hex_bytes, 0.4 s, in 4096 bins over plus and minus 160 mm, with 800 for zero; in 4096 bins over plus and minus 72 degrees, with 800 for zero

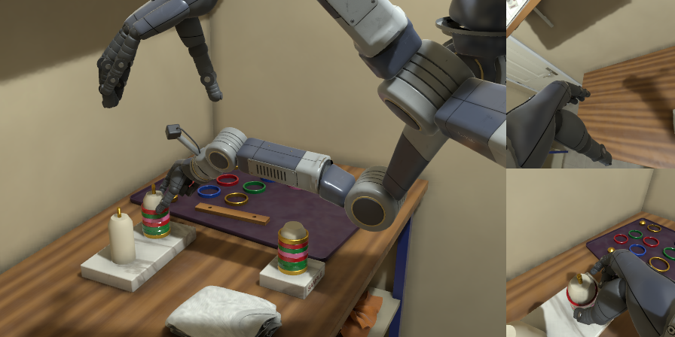R -203 607 1234, -61 79 -6, -11 0 99, 44, tips 16 6 124, 15 87 126, 6 44 73, -10 41 63, -22 40 57. L -106 213 718, 0 100 0, 100 0 1, 96, tips 15 12 123, 21 -106 124, 4 -106 125, -13 -107 122, -28 -104 102. Base. Camera 721, 0 40 92, 100 1 0

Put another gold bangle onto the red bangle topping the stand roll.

6C488843B7BD8018568AF8008008008008008008007FF80D80080380D7FD7FE81C8008057FE800800800000800800800800800800800800800800800800800800800800800800
